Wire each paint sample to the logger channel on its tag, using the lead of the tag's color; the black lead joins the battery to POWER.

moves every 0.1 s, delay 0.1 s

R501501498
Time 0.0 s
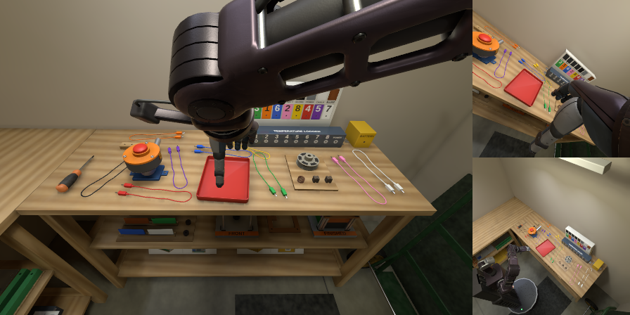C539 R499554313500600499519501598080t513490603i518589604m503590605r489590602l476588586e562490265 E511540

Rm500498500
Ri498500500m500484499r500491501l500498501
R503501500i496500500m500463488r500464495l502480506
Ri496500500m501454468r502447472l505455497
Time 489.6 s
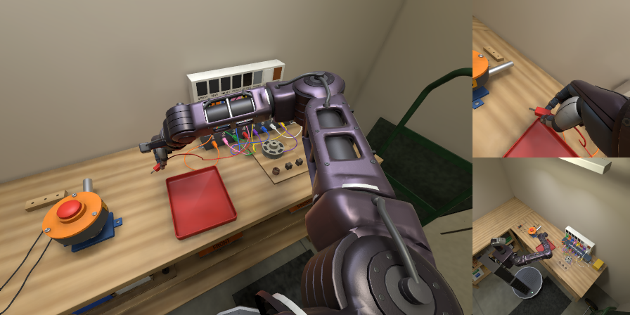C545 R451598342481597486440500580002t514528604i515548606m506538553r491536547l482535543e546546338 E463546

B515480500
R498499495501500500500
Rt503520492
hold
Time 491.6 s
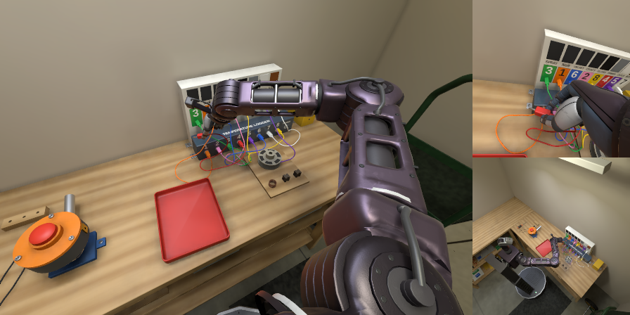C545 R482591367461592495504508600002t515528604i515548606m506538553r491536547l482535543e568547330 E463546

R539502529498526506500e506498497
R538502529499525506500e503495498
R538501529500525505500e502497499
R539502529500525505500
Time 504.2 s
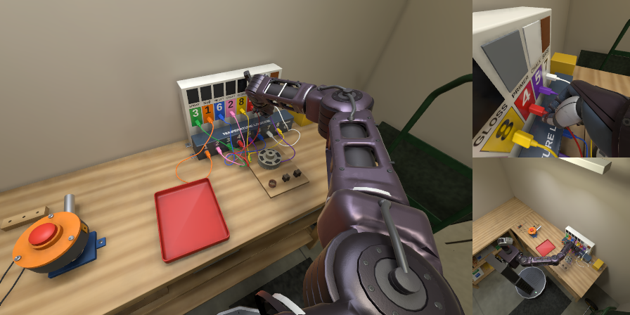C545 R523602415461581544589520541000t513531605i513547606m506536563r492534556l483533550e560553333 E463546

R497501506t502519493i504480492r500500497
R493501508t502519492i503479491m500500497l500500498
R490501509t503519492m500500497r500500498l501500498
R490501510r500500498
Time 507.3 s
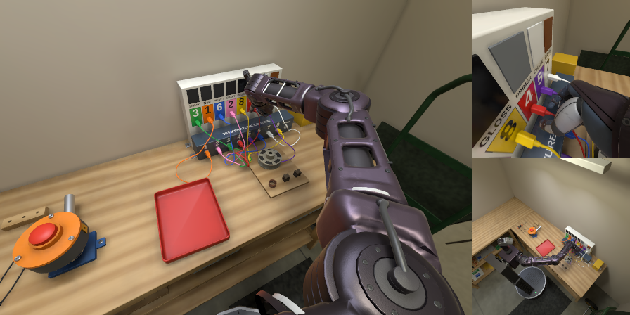C545 R522602416461581544589520541013t513521604i513558605m506537561r491534555l482533550e559553334 E463546

R506492495
R511484489
R516482479
R519486470
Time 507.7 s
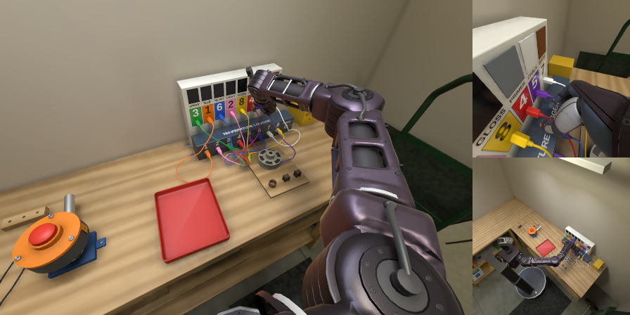C545 R525597413462581544589520541013t513521604i513558605m506537562r491534555l482533550e563552332 E463546

R522491462
R523495459
R520497464
R515498473
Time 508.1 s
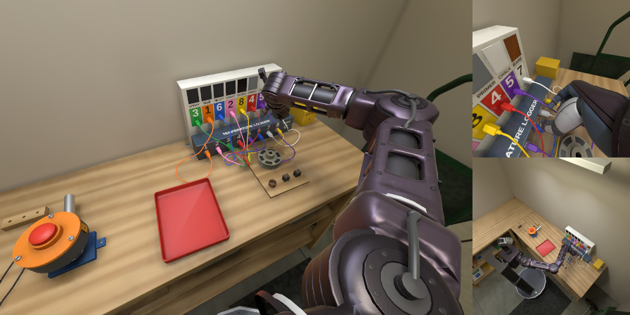C545 R533593397461581544589520541013t513521604i513558605m506537562r491534555l482533550e579550324 E463546

R508500486
hold
R501503501
hold
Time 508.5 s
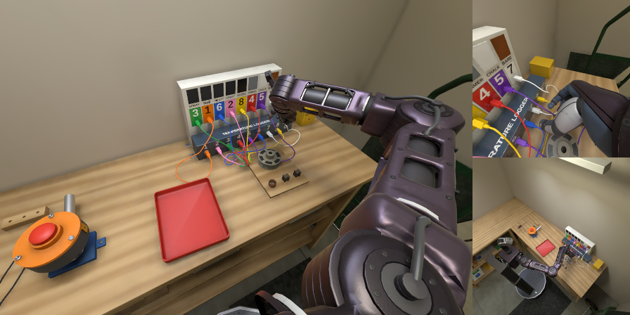C545 R536592391461581544589520541013t513521604i513558605m506537562r491534555l482533550e585551319 E463546

hold
hold
B500501500
B499507500
B496518500
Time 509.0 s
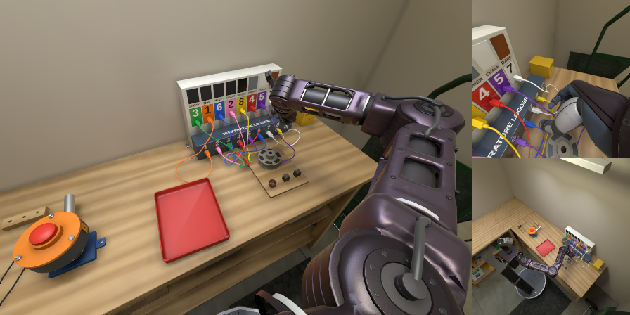C545 R536592391461581544589520541013t513521604i513558605m506537562r491534555l482533550e585551319 E463546

B493531500
B491542500
B490551500
B489557501
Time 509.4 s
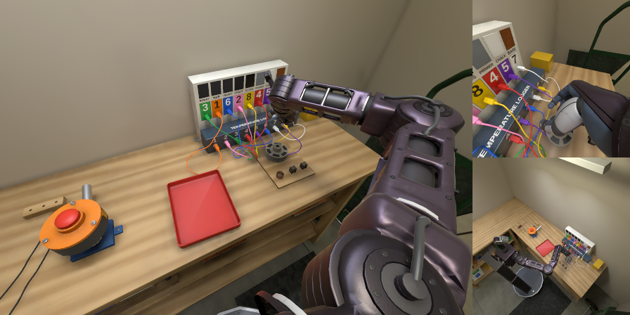C545 R535592391461581544589520541013t513521604i513558605m506537562r491534555l482533550e587551321 E463546

B489559501
B488560500
B488557500
B489552500
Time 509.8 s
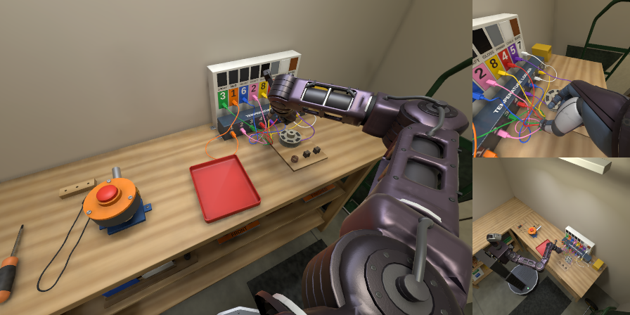C546 R533592387461581544589521541013t513521604i513558605m506537562r491534555l482533550e582550318 E463546

B491544501
B494534501
B496522500
B498509499
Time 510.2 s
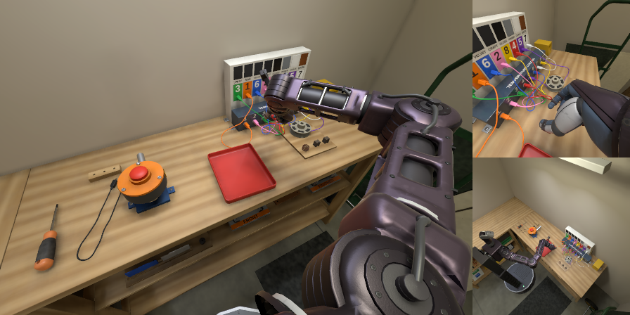C546 R532592388462581544589520541013t513521604i513558605m506537562r491534555l482533550e581549318 E463546

hold
hold
hold
hold
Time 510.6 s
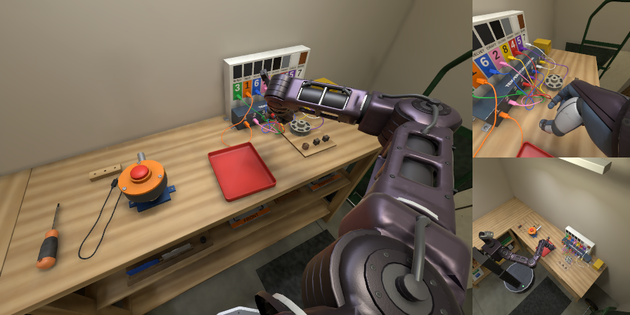C546 R532592388461581543589521541013t513521604i513558605m506537562r491534555l482533550e579549316 E463546

hold
hold
hold
R486499505498494498500
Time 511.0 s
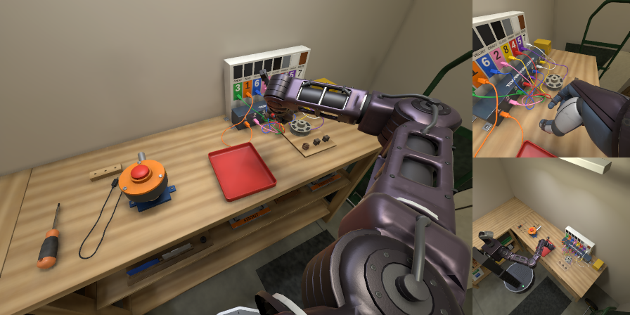C546 R531592388461581543589521541013t513521604i513558605m506537562r491534555l482533550e579549316 E463546

R471499511495488496500
R457499516493483494500
R450499519493480493500
R447499520493478493500e455490522
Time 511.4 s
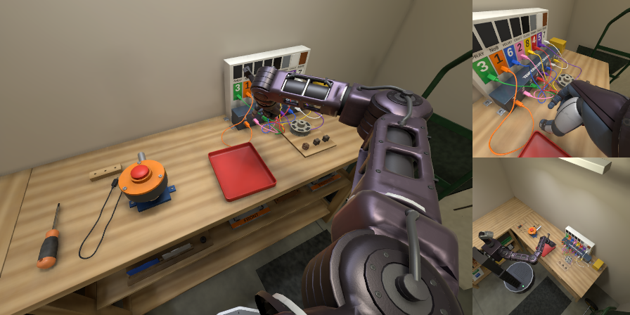C546 R519592393460587530581519555013t513521604i513558605m506537562r491534555l482533550e572549322 E463546

R447499518493477492500e451487520
R448498514494476491500
R449500507495476490500
R452501497496476489500
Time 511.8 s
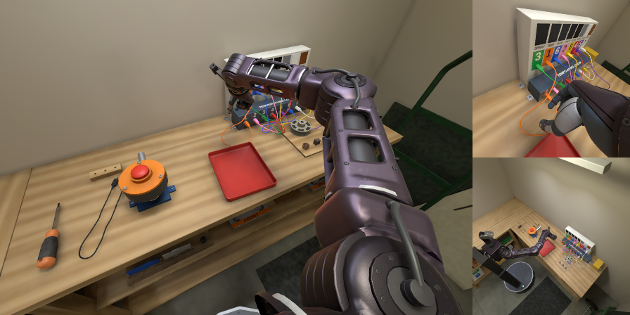C546 R497592399464593508561517578013t513521604i513558605m506537562r491534555l482533550e552545330 E463546

R456502489496476488500
R459503483497475488500
R459503481497475488500e470493500
R458503480499476488500e468490499
